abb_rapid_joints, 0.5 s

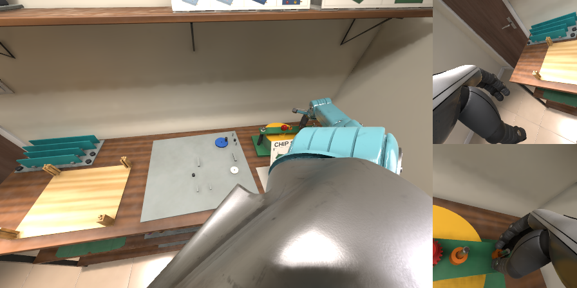R joints -29 58 45 49 44 -47 32, 125 -855 160, 0 0 -100, 15 -99 0, 13, tips 14 31 124, 23 60 125, 6 59 125. L joints 47 71 -14 122 65 -102 45, 412 401 463, 0 0 -100, -97 -26 0, 60, tips 15 -9 125, 23 -84 126, 7 -85 126. Torso joints 497. Base. Head -49 48. Camera 74 -59 703, 45 -51 -74, -75 -66 0
T_ROB_R: MoveAbsJ [-28.7,58.3,45.1,48.7,43.9,-46.5,31.7], vmax, fine, tool0;
T_ROB_R: g_MoveTo 12.7;
T_ROB_R: Set_thumb [14.2,31.5,124.3];
T_ROB_R: Set_index [23.5,59.6,124.9];
T_ROB_R: Set_middle [5.7,58.7,124.8];
T_ROB_L: MoveAbsJ [47.4,70.9,-13.9,121.5,64.6,-101.9,45.2], vmax, fine, tool0;
T_ROB_L: g_MoveTo 60.1;
T_ROB_L: Set_thumb [15.1,-9.1,124.5];
T_ROB_L: Set_index [23.4,-83.8,125.5];
T_ROB_L: Set_middle [6.5,-84.6,125.6];
Set_torso [497.1];
Set_base [0.0,0.0,0.0];
Set_head [-48.6,47.6];

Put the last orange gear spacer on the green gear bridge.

T_ROB_R: MoveAbsJ [-28.2,58.7,44.5,47.9,44.2,-46.7,31.3], vmax, fine, tool0;
T_ROB_R: g_MoveTo 21.1;
T_ROB_R: Set_thumb [14.2,27.5,124.3];
T_ROB_R: Set_index [23.5,63.2,125.1];
T_ROB_R: Set_middle [5.7,62.4,124.9];
T_ROB_L: MoveAbsJ [47.5,70.8,-14.0,121.5,64.6,-101.9,45.2], vmax, fine, tool0;
T_ROB_L: g_MoveTo 60.2;
T_ROB_L: Set_thumb [15.2,-9.1,124.5];
T_ROB_L: Set_index [23.4,-83.5,125.5];
T_ROB_L: Set_middle [6.6,-84.8,125.6];
